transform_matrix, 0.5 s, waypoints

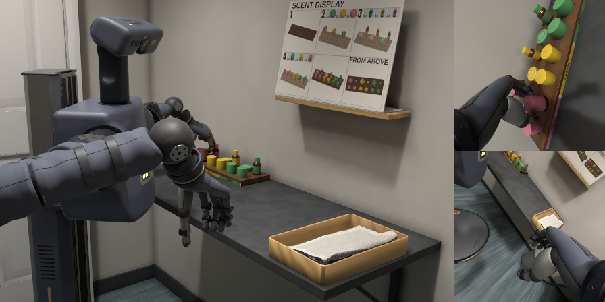R 304 -323 973, 0 0 -100, 39 92 0, 62, tips 15 9 125, 21 85 125, 4 85 126, -13 86 122, -27 88 109. L 156 739 866, -5 37 -93, -99 -12 0, 32, tips 15 -25 124, 24 -72 125, 6 -71 125, -10 -43 56, -22 -42 51. Base. Camera 436 -1190 1342, -9 97 -24, 100 9 1
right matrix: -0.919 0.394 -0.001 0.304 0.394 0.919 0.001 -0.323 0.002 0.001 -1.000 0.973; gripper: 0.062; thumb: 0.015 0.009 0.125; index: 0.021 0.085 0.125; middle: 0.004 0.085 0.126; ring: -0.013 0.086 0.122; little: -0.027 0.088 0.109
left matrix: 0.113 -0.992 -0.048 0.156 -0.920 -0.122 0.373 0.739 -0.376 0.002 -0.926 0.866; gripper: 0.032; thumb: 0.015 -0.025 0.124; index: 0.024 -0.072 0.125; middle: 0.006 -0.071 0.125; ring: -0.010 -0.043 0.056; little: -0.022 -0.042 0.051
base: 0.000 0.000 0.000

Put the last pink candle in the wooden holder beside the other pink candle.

right matrix: -0.920 0.392 -0.001 0.304 0.392 0.920 0.003 -0.323 0.002 0.002 -1.000 0.973; index: 0.021 0.086 0.125; middle: 0.004 0.086 0.126
left matrix: 0.113 -0.992 -0.048 0.156 -0.920 -0.122 0.374 0.739 -0.377 0.002 -0.926 0.862; gripper: 0.017; thumb: 0.016 -0.037 0.121; index: 0.023 -0.066 0.124; middle: 0.006 -0.065 0.123; ring: -0.010 -0.044 0.056; little: -0.021 -0.041 0.052
base: 0.000 0.000 -0.001
